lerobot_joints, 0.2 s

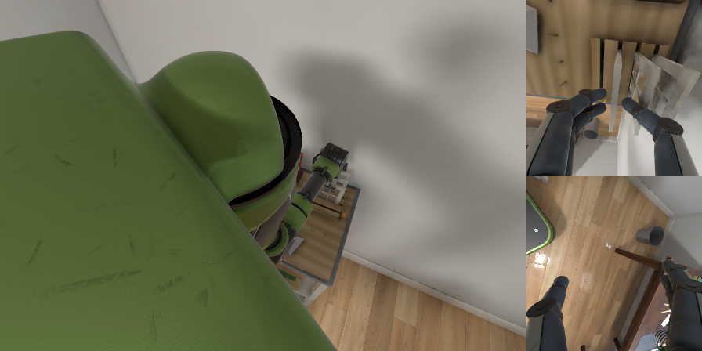R joints 21 -21 111 0 -105 0, 340 -316 110, 40 -15 -90, 85 -31 43, 126, tips 0 -75 146, 12 74 147, -12 74 147. L joints 31 11 86 -1 -59 -166, 532 469 160, 5 -14 -99, 74 66 -5, 21, tips 0 19 146, 12 -18 146, -12 -18 147. Torso joints 842. Base. Head 68 55. Camera 60 68 998, 22 54 -82, 93 -38 0
{"right_j1.pos": 20.6, "right_j2.pos": -20.8, "right_j3.pos": 110.9, "right_j4.pos": 0.0, "right_j5.pos": -104.7, "right_j6.pos": -0.4, "right_grip.pos": 100, "right_thumb_x.pos": 0.0, "right_thumb_y.pos": -74.9, "right_thumb_z.pos": 145.6, "right_index_x.pos": 11.5, "right_index_y.pos": 73.7, "right_index_z.pos": 146.7, "right_middle_x.pos": -11.5, "right_middle_y.pos": 73.7, "right_middle_z.pos": 146.7, "left_j1.pos": 31.0, "left_j2.pos": 10.5, "left_j3.pos": 86.2, "left_j4.pos": -0.5, "left_j5.pos": -59.1, "left_j6.pos": -166.1, "left_grip.pos": 16, "left_thumb_x.pos": 0.0, "left_thumb_y.pos": 19.4, "left_thumb_z.pos": 145.6, "left_index_x.pos": 11.5, "left_index_y.pos": -18.4, "left_index_z.pos": 146.4, "left_middle_x.pos": -11.5, "left_middle_y.pos": -18.2, "left_middle_z.pos": 146.9, "t1.pos": 842.2, "forward.pos": 0.0, "left.pos": 0.0, "turn_left.pos": 0.0, "pan.pos": 67.7, "tilt.pos": 54.6}

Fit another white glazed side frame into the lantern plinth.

{"right_j1.pos": 20.6, "right_j2.pos": -20.8, "right_j3.pos": 110.9, "right_j4.pos": 0.0, "right_j5.pos": -104.7, "right_j6.pos": -0.4, "right_grip.pos": 100, "right_thumb_x.pos": 0.0, "right_thumb_y.pos": -74.8, "right_thumb_z.pos": 145.6, "right_index_x.pos": 11.5, "right_index_y.pos": 73.6, "right_index_z.pos": 146.8, "right_middle_x.pos": -11.5, "right_middle_y.pos": 73.6, "right_middle_z.pos": 146.8, "left_j1.pos": 31.0, "left_j2.pos": 10.5, "left_j3.pos": 86.2, "left_j4.pos": -0.6, "left_j5.pos": -58.9, "left_j6.pos": -166.0, "left_grip.pos": 15, "left_thumb_x.pos": 0.0, "left_thumb_y.pos": 17.4, "left_thumb_z.pos": 145.5, "left_index_x.pos": 11.5, "left_index_y.pos": -16.4, "left_index_z.pos": 146.4, "left_middle_x.pos": -11.5, "left_middle_y.pos": -15.7, "left_middle_z.pos": 146.8, "t1.pos": 842.3, "forward.pos": 0.0, "left.pos": 0.0, "turn_left.pos": 0.0, "pan.pos": 67.7, "tilt.pos": 54.6}
